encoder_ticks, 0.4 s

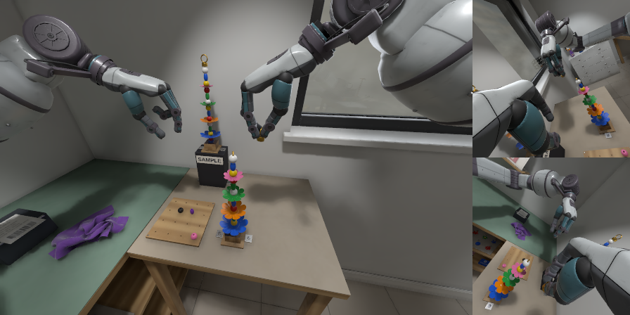R joints 127 37 -58 114 98 -78 -1, 623 20 1141, 14 4 -99, 21 98 7, 0, tips 22 49 152, 34 65 155, 9 63 153. L joints 112 71 -47 111 122 -72 -28, 636 267 1122, 10 -27 -96, -33 90 -28, 13, tips 21 -34 153, 23 -82 155, 8 -54 93. Torso joints 293. Base. Head 10 30. Camera 263 15 1268, 85 15 -50, 17 -99 0
3497,2473,1385,3341,3165,1158,2040,0,22,49,152,34,65,155,9,63,153,3324,2855,1508,3306,3434,1233,1733,13,21,-34,153,23,-82,155,8,-54,93,293,0,0,2048,2160,2388

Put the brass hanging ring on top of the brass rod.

3525,2422,1378,3381,3167,1169,2118,0,23,55,151,33,62,153,9,61,152,3321,2855,1506,3307,3432,1236,1733,14,21,-34,153,23,-81,155,8,-54,93,295,0,0,2048,2160,2388
